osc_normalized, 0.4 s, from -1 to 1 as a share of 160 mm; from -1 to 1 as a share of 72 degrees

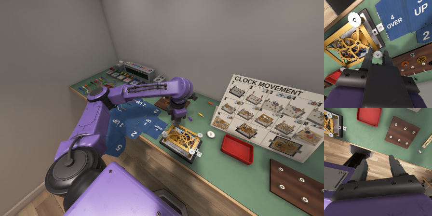R 370 -246 315, 0 0 -100, 46 -89 0, 62. L 440 164 87, 0 0 -100, 67 74 0, 31. Base. Head 32 46. Camera 118 43 541, 58 37 -72, 53 -85 0

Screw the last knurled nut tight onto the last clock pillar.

[0.000, 0.000, 0.000, 0.000, 0.000, 0.000, -0.32, 0.001, -0.002, 0.002, 0.000, 0.001, 0.654, 0.34, 0.000, 0.000, 0.000, 0.000, 0.000]
